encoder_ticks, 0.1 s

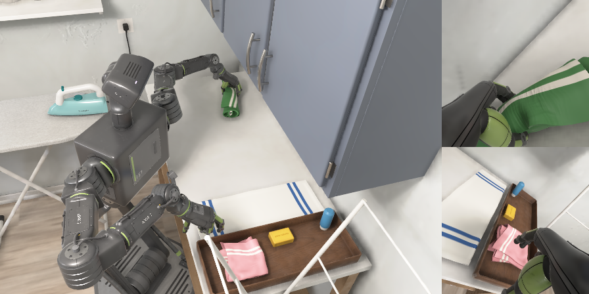R joints 109 49 -101 138 69 -62 62, 365 -84 167, 0 0 -100, 82 57 0, 94, tips 15 -7 124, 24 102 125, 7 102 126, -10 40 66, -22 39 60. L joints 107 131 -104 59 108 -56 -48, 32 793 30, 1 -1 -100, -85 -53 0, 42, tips 14 -19 124, 24 -75 125, 6 -76 125, -10 -41 58, -21 -40 53. Torso joints 425. Base. Camera 735 -733 1228, -32 66 -68, 88 47 4
3290,2610,897,3615,2829,1339,2753,94,15,-7,124,24,102,125,7,102,126,-10,40,66,-22,39,60,3262,3542,865,2722,3280,1410,1506,42,14,-19,124,24,-75,125,6,-76,125,-10,-41,58,-21,-40,53,425,0,0,2048

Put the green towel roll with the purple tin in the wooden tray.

3290,2611,897,3616,2829,1339,2752,94,15,-7,124,24,102,125,7,102,126,-10,40,66,-21,39,60,3244,3546,883,2738,3280,1404,1521,27,17,-46,117,22,-61,122,6,-62,121,-10,-41,57,-21,-40,53,425,0,0,2048
